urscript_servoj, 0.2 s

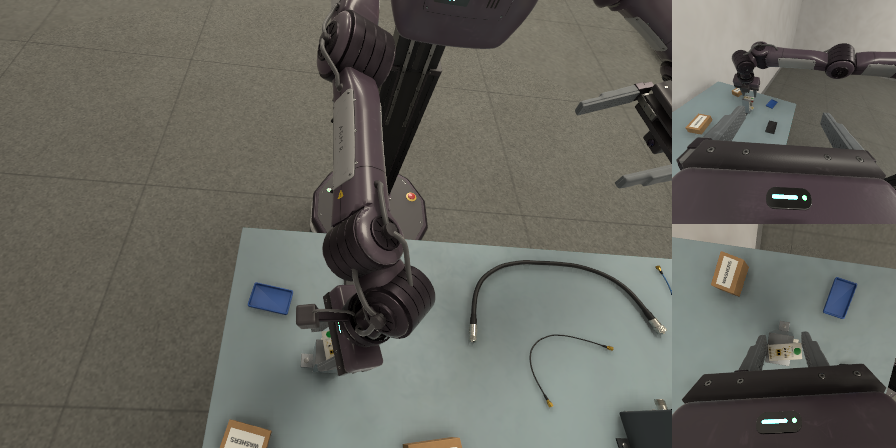R joints 75 1 -28 12 -37 -80 -58, 724 -229 963, 8 -34 -93, -97 -23 0, 49. L joints 39 57 -15 110 -65 31 -114, 493 124 1227, 17 -94 -30, -97 -21 9, 110. Torso joints 792. Camera 834 -266 1542, -50 8 -86, -3 99 10
servoj([1.3023, 0.0092, -0.4840, 0.2046, -0.6495, -1.3940, -1.0198]) # right
rq_move(141) # right
servoj([0.6868, 0.9960, -0.2683, 1.9221, -1.1409, 0.5379, -1.9821]) # left
rq_move(0) # left
set_torso([0.792])

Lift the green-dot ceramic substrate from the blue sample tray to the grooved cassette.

servoj([1.2873, 0.0178, -0.4470, 0.2218, -0.6205, -1.3975, -1.0683]) # right
rq_move(146) # right
servoj([0.6866, 0.9969, -0.2675, 1.9218, -1.1410, 0.5390, -1.9821]) # left
